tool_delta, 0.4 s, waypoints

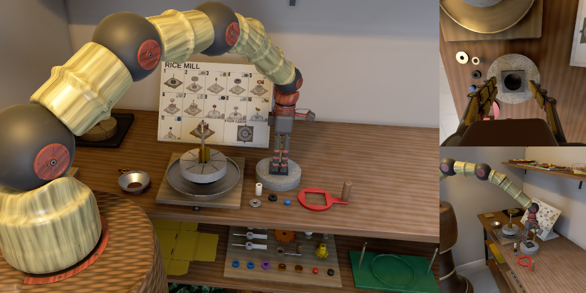R 201 765 1117, 0 100 -1, 11 1 99, 78. Base. Camera 840, 1 54 84, 100 -1 0

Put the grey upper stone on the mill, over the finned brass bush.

R499501520500500500500 B501500500
